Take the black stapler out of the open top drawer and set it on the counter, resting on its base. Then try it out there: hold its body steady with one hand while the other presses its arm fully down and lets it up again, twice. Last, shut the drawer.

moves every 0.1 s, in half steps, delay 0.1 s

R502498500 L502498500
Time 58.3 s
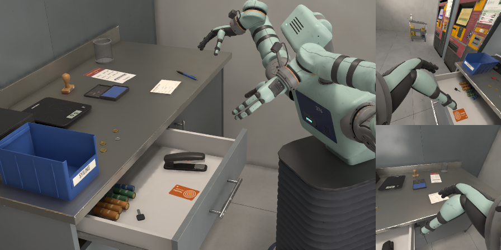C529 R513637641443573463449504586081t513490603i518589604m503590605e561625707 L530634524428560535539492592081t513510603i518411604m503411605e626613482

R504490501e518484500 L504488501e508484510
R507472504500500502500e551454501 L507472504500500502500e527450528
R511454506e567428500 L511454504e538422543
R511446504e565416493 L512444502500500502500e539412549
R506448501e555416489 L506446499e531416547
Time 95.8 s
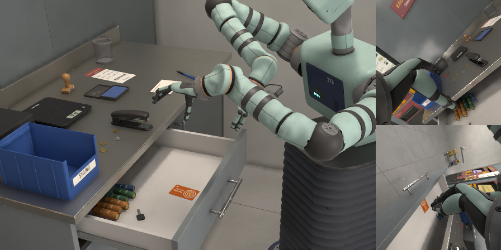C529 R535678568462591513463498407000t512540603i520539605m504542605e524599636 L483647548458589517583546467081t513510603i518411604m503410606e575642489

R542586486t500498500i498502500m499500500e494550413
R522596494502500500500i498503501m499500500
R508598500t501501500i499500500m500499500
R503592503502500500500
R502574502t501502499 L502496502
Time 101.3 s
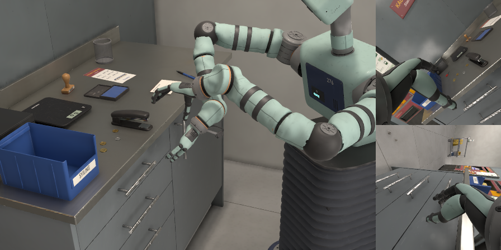C529 R485709589440576525463500407070t512497605i521578607m502580608e513624654 L482648549458589517583546467081t513510603i518411604m503410606e574643489

R571458472490500479500t501491497i497512496e508464493 L502496502
R558468480494500482500t500497499i498504498e506476491
R538478484497500487500e503484495
R521486490t500500501
hold
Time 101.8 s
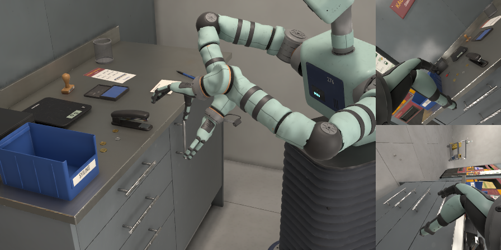C529 R498702583450584520463500407081t512488602i518586605m503590605e515618652 L482648549458589517583546467081t513510603i518411604m503410606e574642489

R502496500i500503499
Rt501502501
hold
hold
hold
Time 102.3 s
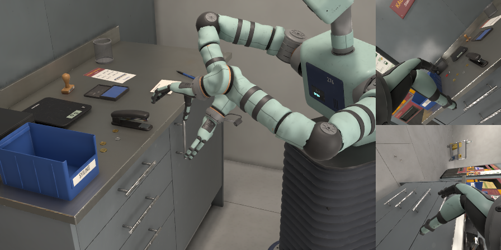C529 R498702583450584520463500407081t513490603i518588605m503590605e515617652 L482647549458589517583546467081t513510603i518411604m503410606e574642489

hold
hold
hold
hold
hold
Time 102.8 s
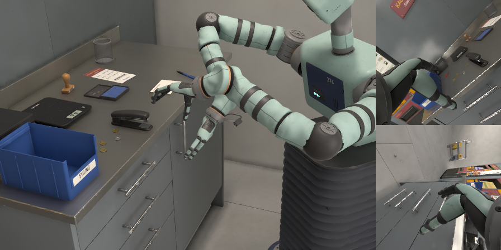C529 R498702583450584520463500407081t513490603i518588605m503590605e515617652 L482647549458589517583546467081t513510603i518411604m503410606e574642489

hold
hold
hold
hold
hold
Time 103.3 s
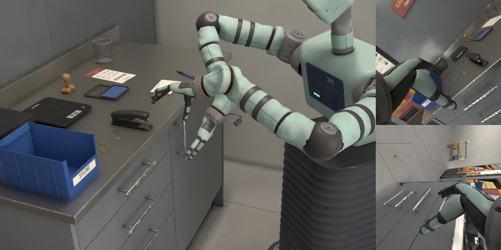C529 R498702583450584520463500407081t513490603i518588605m503590605e515617652 L482647549458589517583546467081t513510603i518411604m503410606e574642489

hold
hold
hold
hold
hold
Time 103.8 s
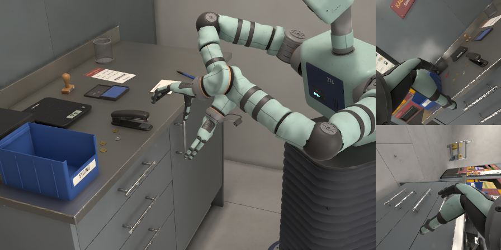C529 R498702583450584520463500407081t513490603i518588605m503590605e515617652 L482647549458589517583546467081t513510603i518411604m503410606e574642489

done
